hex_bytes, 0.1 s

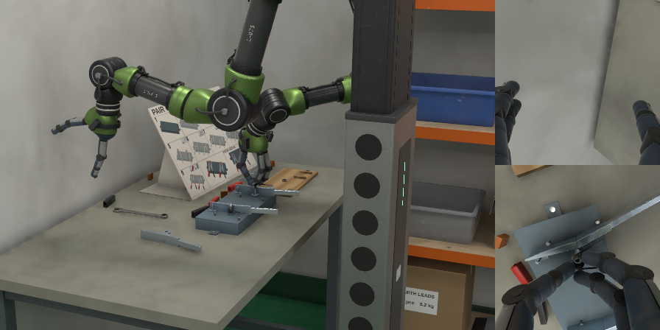R 18 666 2135, 2 100 0, 82 -2 -57, 2, tips 0 -11 145, 12 13 146, -12 2 144. L -438 527 1948, -65 71 28, 65 71 -29, 126, tips 0 75 145, 12 -74 147, -12 -74 147. Base. Camera 1549, 0 28 96, 100 0 0

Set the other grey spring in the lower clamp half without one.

8007F9802800800800FFF800800800800800800800800800800800800800800800000800800800800800800800800800800800800
